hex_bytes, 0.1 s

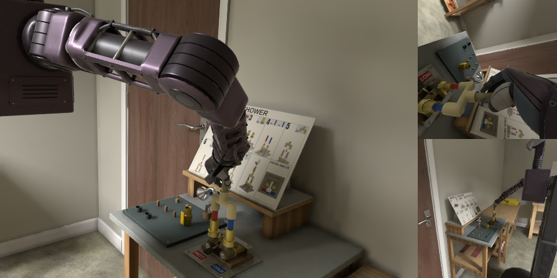R 57 311 830, 39 83 40, -61 -9 79, 10, tips 11 28 104, 20 50 105, 5 51 105, -8 36 49, -18 34 45. Base. Camera 513, 1 23 97, 100 -6 0

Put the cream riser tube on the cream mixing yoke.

8147FC81C801807800FFF800800800800800800800800800800800800800800800800800800
